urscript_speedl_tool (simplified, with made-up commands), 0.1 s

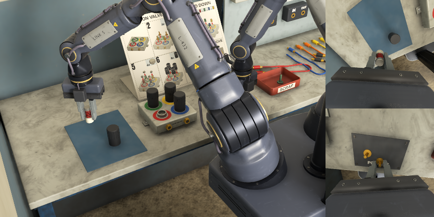R 219 823 1177, 0 100 0, 79 0 62, 20. L -262 720 1015, 0 100 0, 99 0 -13, 23. Base. Camera 860, -3 57 82, 100 5 0

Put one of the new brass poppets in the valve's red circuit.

right: speedl(in_tool([0.000, 0.000, 0.000, 0.00, 0.00, 0.00]), a=5)
right: rq_move(255)
left: speedl(in_tool([0.000, 0.000, 0.000, 0.00, 0.00, 0.00]), a=5)
left: rq_move(254)
set_base([0.000, 0.000, 0.00])
